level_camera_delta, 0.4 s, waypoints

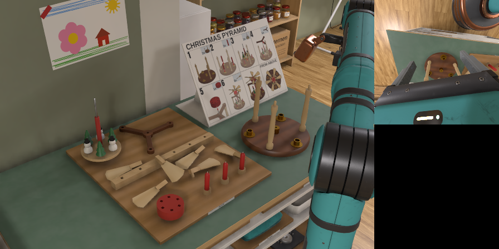R 452 611 1112, 0 100 0, -52 0 -86, 110. Camera 848, 0 55 84, 100 0 0

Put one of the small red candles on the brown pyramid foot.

R487503496500500500449
